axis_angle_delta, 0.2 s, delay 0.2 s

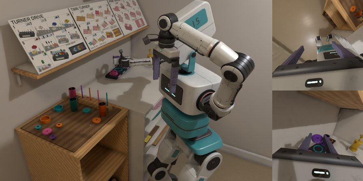R 123 -860 183, -12 -98 -16, -99 13 0, 51. L 275 132 425, 0 0 -100, 0 -100 0, 128. Base. Camera 755 893 876, -37 -80 -48, -91 42 0

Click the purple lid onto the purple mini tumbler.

right position: -6.1 -7.6 -2.0; rotation: 0.95 -0.19 -0.23 3.9; gripper: 3.9
left position: 0.0 0.0 0.0
base: 0.0 0.0 0.0
